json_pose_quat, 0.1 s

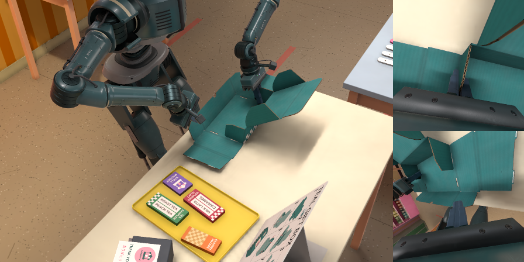R 326 -190 107, 1 56 -83, 4 -83 -56, 0. L 419 113 18, 35 1 -94, 4 -100 0, 3. Base. Camera 1030 -1201 1179, -42 61 -68, 84 55 -3
{"right": {"position": [0.326, -0.190, 0.107], "rotation": [0.295, -0.955, -0.017, -0.009], "gripper": 0.000}, "left": {"position": [0.419, 0.113, 0.018], "rotation": [0.002, -0.984, -0.018, -0.177], "gripper": 0.003}, "base": [0.000, 0.000, 0.000]}

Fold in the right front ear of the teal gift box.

{"right": {"position": [0.281, -0.198, 0.102], "rotation": [0.311, -0.950, -0.009, 0.035]}, "left": {"position": [0.418, 0.115, 0.007], "rotation": [0.002, -0.986, -0.017, -0.167], "gripper": 0.000}}
